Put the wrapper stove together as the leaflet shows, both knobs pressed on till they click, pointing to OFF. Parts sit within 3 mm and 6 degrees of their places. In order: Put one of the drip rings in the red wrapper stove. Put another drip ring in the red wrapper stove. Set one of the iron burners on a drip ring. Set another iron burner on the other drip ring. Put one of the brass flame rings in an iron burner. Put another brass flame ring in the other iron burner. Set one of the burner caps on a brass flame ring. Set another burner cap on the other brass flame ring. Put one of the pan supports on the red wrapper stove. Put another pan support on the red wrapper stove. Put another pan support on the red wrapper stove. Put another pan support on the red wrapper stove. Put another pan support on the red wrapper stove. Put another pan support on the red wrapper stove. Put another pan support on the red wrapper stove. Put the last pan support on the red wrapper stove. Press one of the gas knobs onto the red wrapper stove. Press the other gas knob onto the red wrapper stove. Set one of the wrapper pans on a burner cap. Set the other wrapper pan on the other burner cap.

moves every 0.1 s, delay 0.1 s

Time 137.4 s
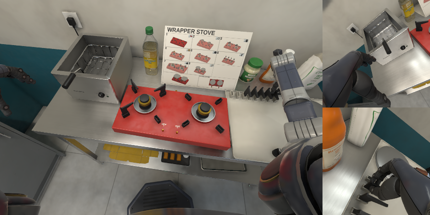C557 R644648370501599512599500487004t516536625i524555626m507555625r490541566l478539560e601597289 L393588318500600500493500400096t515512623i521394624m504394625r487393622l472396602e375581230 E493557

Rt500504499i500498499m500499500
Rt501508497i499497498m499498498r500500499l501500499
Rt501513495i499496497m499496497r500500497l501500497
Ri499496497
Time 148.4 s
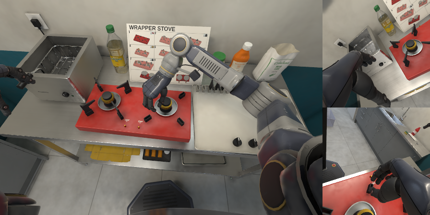C557 R493622330499599487417492444013t515533624i524561625m506561625r490540566l479539559e573590314 L392587318499600500493500400096t515512623i521394624m504394625r487393622l472396602e373581230 E493557

hold
hold
hold
hold
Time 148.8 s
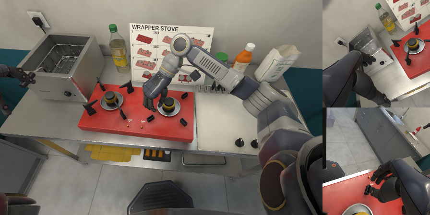C557 R495622330500599487417493444013t515533624i524561625m506561625r490540566l479539559e578590313 L393588318501600500493500400096t515512623i521394624m504394625r487393622l472396602e377581230 E493557

hold
hold
hold
R505500501500505500500t500498500i500503500m500503500
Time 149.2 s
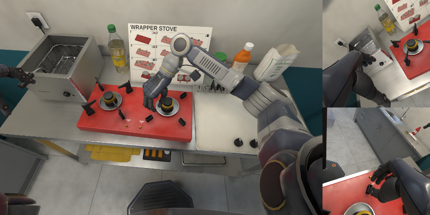C557 R494622330499599487417492444013t515533624i524561625m506561625r490540566l479539559e576590313 L393588318500600500493500400096t515512623i521394624m504394625r487393622l472396602e375581230 E493557

R513501504500512500500
R520502508500519500500
R525503511501525500500
R528504512500529500500e529510474
